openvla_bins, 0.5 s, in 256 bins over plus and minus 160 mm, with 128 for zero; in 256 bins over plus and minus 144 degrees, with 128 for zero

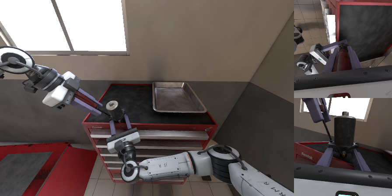R -151 88 510, -38 -64 67, 92 -28 26, 55. L -215 49 429, 44 55 71, -18 -72 67, 32. Camera 388, 0 -83 -56

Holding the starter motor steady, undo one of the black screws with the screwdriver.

129 131 131 127 129 127 89 128 120 122 137 139 141 3
